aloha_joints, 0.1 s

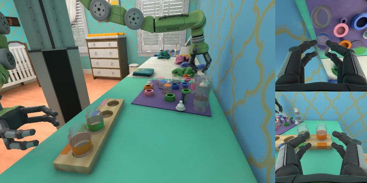R joints -1 -6 20 62 -109 67 150, 552 20 96, 51 85 -14, 86 -52 0, 61, tips 18 -38 147, 18 38 147, -18 38 147, -18 -38 147. L joints 61 42 20 31 29 -96 -1, 390 757 123, 10 18 -98, -85 -50 -18, 22, tips 19 20 146, 18 -18 146, -18 -18 146, -18 19 146. Torso joints 720. Base. Camera 925 160 322, -85 33 -40, 38 92 -5
[1.067, 0.732, 0.343, 0.544, 0.512, -1.683, -0.015, 0.17, 0.019, 0.020, 0.146, 0.018, -0.018, 0.146, -0.018, -0.018, 0.146, -0.018, 0.019, 0.146, -0.010, -0.113, 0.348, 1.086, -1.903, 1.177, 2.613, 0.48, 0.018, -0.038, 0.147, 0.018, 0.038, 0.147, -0.018, 0.038, 0.147, -0.018, -0.038, 0.147, 0.720, 0.000, 0.000, 0.000]

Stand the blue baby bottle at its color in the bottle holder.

[1.065, 0.692, 0.476, 0.569, 0.585, -1.843, 0.059, 0.05, 0.018, 0.011, 0.143, 0.018, -0.004, 0.141, -0.018, -0.004, 0.141, -0.018, 0.004, 0.141, -0.009, -0.114, 0.348, 1.086, -1.903, 1.178, 2.612, 0.48, 0.018, -0.038, 0.147, 0.018, 0.039, 0.147, -0.018, 0.039, 0.147, -0.018, -0.039, 0.147, 0.720, 0.000, 0.000, 0.000]
